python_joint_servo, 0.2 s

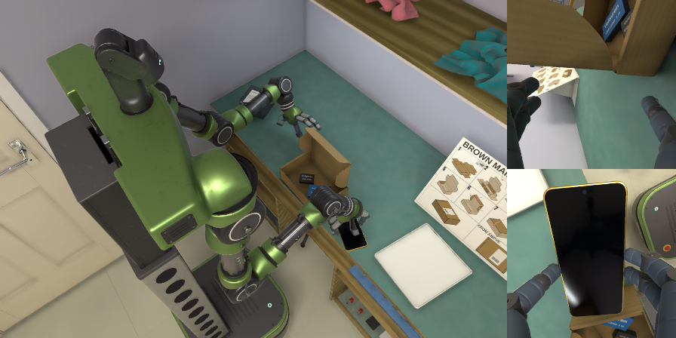R joints -1 -12 122 -17 -67 -156, 459 -245 868, 9 -2 -100, -92 37 -9, 70, tips 0 -43 145, 12 44 147, -12 44 147. L joints 11 25 62 30 -96 -95, 609 138 869, 4 -94 -33, -10 32 -94, 116, tips 0 67 146, 12 -66 146, -12 -66 146. Torso joints 640. Base. Camera -48 -636 2121, 25 52 -82, 82 -57 -11
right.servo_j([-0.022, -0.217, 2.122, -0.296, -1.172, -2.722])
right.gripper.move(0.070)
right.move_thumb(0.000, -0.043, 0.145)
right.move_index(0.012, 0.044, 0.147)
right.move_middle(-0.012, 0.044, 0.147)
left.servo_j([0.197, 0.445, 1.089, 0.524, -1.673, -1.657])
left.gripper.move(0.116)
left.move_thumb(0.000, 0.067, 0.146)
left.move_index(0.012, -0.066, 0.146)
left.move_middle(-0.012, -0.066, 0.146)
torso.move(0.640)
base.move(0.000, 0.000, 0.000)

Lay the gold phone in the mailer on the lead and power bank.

right.servo_j([-0.216, -0.268, 2.175, -0.347, -1.170, -2.655])
right.gripper.move(0.055)
right.move_thumb(0.000, -0.027, 0.143)
right.move_index(0.012, 0.029, 0.146)
right.move_middle(-0.012, 0.030, 0.146)
left.servo_j([0.196, 0.446, 1.087, 0.524, -1.672, -1.657])
left.move_index(0.012, -0.066, 0.147)
left.move_middle(-0.012, -0.066, 0.147)
